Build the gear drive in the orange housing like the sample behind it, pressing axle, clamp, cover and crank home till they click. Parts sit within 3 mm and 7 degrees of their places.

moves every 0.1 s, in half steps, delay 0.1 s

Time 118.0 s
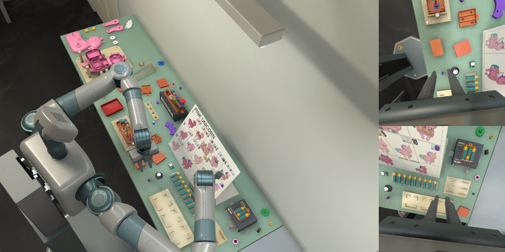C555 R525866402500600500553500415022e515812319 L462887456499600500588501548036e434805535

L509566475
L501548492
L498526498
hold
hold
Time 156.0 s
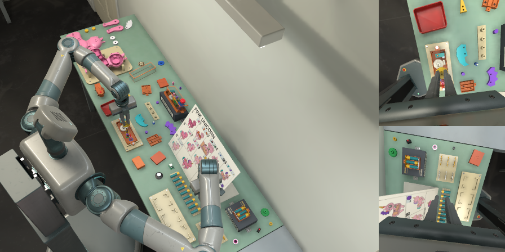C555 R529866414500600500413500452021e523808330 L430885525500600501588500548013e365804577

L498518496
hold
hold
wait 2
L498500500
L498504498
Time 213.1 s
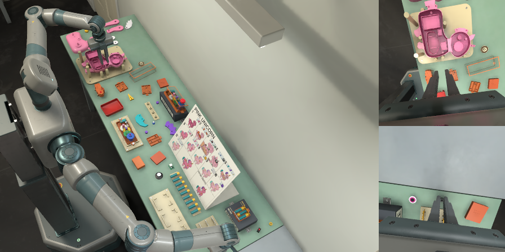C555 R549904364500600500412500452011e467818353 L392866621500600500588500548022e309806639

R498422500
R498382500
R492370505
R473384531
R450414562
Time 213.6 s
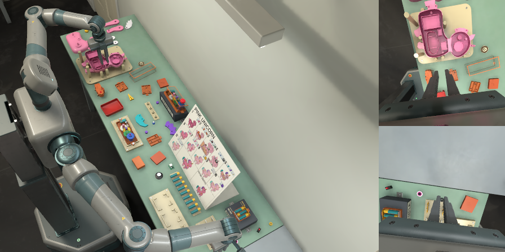C555 R549886365500600500412501452011e465815351 L391866621500600500588500548022e309806639

R429450590
R417476606
R412492614
R408498617
R408500619
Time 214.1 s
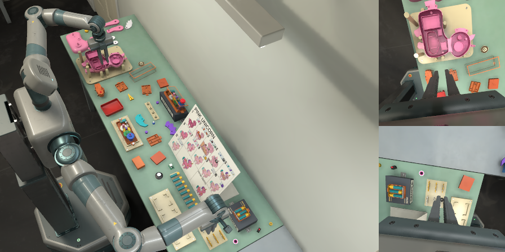C555 R532878386501600499412500452011e458813345 L391866621500600500588500548022e309806639

R408500617
R408500617e507494505 Le502500498
R408500619e515492510
R408500619
R408500619
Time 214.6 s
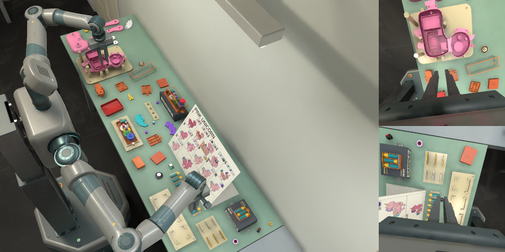C555 R514878410501600499412501452011e458813345 L391866621500600500588500548022e309806639

R408500619
R408500619
R408500619e554490549
R408502617e561486558
R408500617e568482571
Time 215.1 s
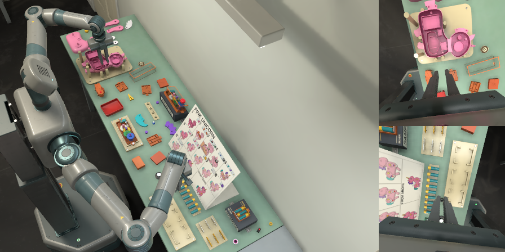C555 R495878434501600500412501452011e468811354 L391866621500600500588500548022e309806639

R408500617
R408500617
R410500616
R410500616
R410500616e577484634
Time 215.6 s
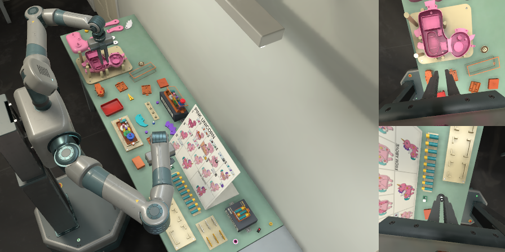C555 R477878458501600500412500452011e483808374 L391866621500600500588500548022e309806639

R410500616e572484647
R410498614e564480660
R410498614
R410498614
R410498614
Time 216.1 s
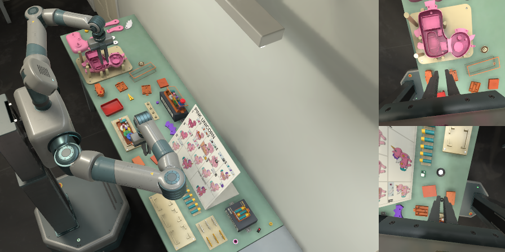C555 R458878483500600500412500452011e497805408 L391866621500600500588500548022e309806639

R412500614e519490679
R412498614
R412500612
R411508610
R417520604
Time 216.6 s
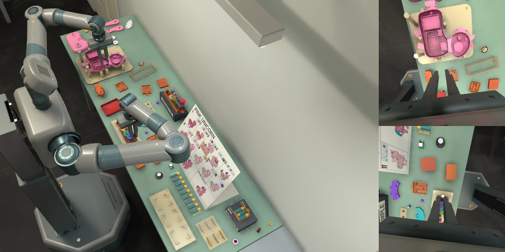C555 R441878504500600499412500452011e498803439 L391866621500600500588500548022e309806639

R440540575
R466554542
R485550514e495534525
R496532502e499518508
R500514498e498506504
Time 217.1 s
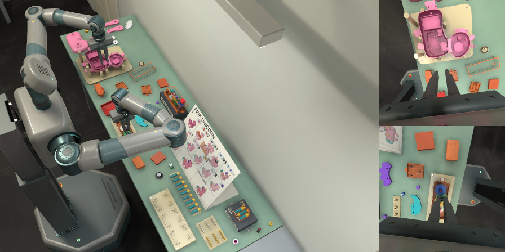C555 R432887517500600500412500452011e494809461 L391866621500600500588500548022e309806639

R498504498e500506502 Le500496500
R500504498
R500504498
hold
hold
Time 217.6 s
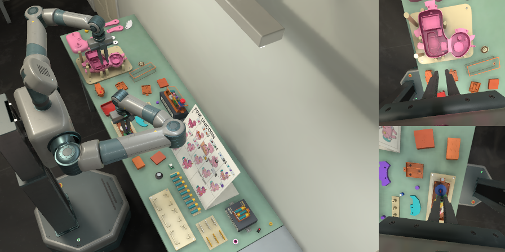C555 R432888517500600500412500452011e494810461 L391866621500600500588500548022e309806639

hold
hold
hold
R500500496
R499500494
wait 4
R498502500
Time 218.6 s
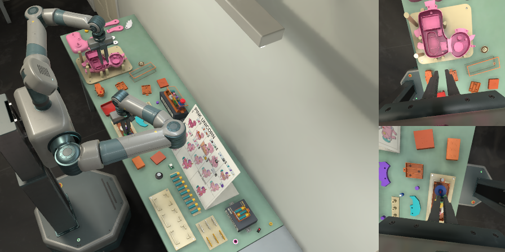C555 R432889516500600500412500452011e495811461 L391866621500600500588500548022e309806639

R496506502
R496510502
R498510500
R500510498
R500508496
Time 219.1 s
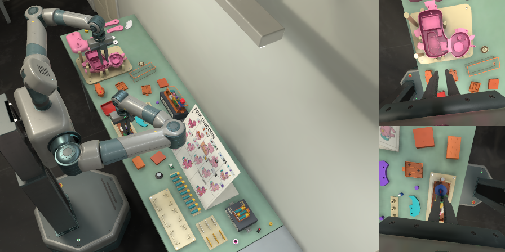C555 R431891517500600500412500452011e494812461 L391866621500600500588500548022e309806639

R500506496
R498504496
hold
hold
R500500498
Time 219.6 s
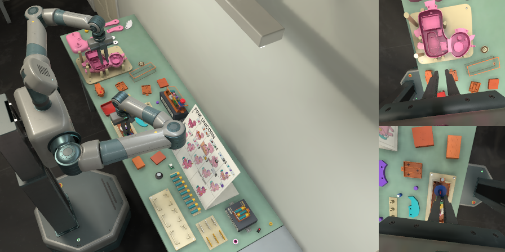C555 R431892517500600500412500452011e494813461 L391866621500600500588500548022e309806639

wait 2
R500500498500500500511 L527504507500472500540
R500498498 L558512516500442500540
R500486498 L589520525500414500540
R502470496 L606524529500400500528
R505440491 L612524530502392500500e610484508
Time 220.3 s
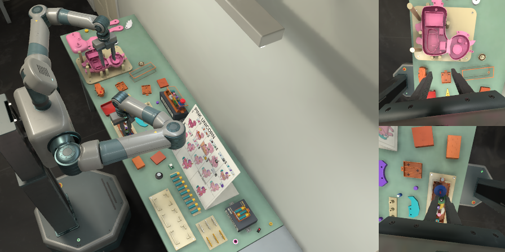C555 R431891517500600500412500452022e494812461 L401869624499600500568501574078e320804641

R512420479 L614524532502388498500e609484504
R535424448 L614524532502386498500
R557442415 L614524532502386498500
R577464391e519476345 L614526532502388500500
R584476382 L612530530502390500500
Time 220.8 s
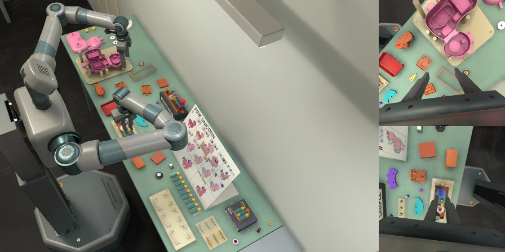C555 R436878511500600500412500452022e497804451 L422874631500600499501501600083e338802641

R586480382 L598546528502404498500
R584482382 L577564522502422498500
R584482382 L548570515502452498500
R584482380e464504321 L523564508e534526494
R586482380e453504326 L506542501502492498500e516514496
